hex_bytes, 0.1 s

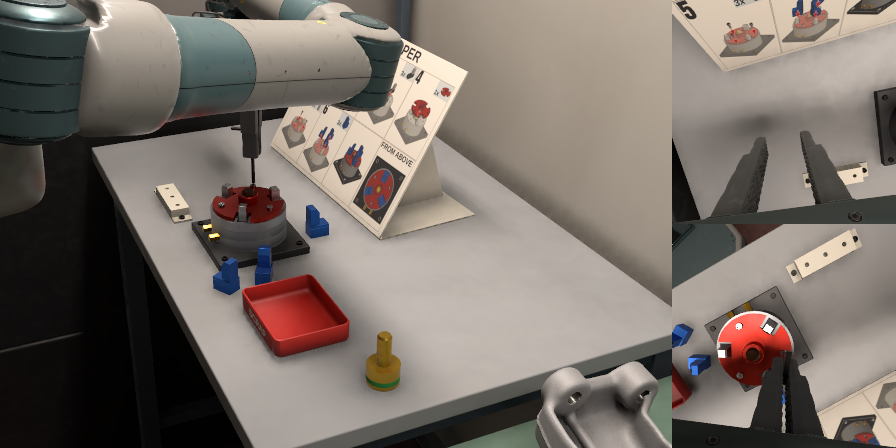R -125 590 1331, 0 100 0, 20 0 98, 4. L -179 588 1538, 0 100 0, 36 0 -93, 39. Base. Camera 735, 1 48 88, 100 -1 0

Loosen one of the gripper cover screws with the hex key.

80580280E8037F95CDFFF800800800800800800B16800800800
